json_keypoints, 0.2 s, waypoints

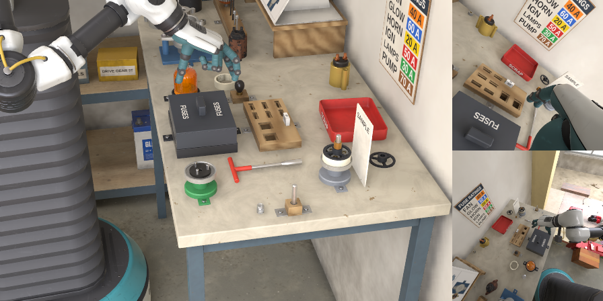R 415 -363 174, 3 -2 -100, 99 -13 3, 96, tips 15 -12 123, 24 106 124, 6 106 126, -10 40 66, -21 39 60. Base. Camera 144 -1679 895, 19 80 -56, 97 -24 -1
{"arm": {"points": [411.5, -360.4, 294.0, 357.9, -355.9, 172.0, 472.9, -370.4, 176.1], "thumb": [14.9, -12.3, 123.0], "index": [23.8, 105.6, 124.3], "middle": [6.0, 106.4, 125.5], "ring": [-9.6, 40.2, 65.6], "little": [-21.3, 39.2, 59.7]}, "base": [0.0, 0.0, 0.000]}

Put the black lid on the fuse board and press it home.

{"arm": {"points": [411.5, -361.7, 296.0, 358.0, -357.2, 174.0, 473.0, -371.8, 178.2], "thumb": [15.0, -12.3, 123.1], "index": [24.2, 104.9, 124.2], "middle": [6.0, 106.6, 125.5], "little": [-20.7, 39.0, 59.3]}}
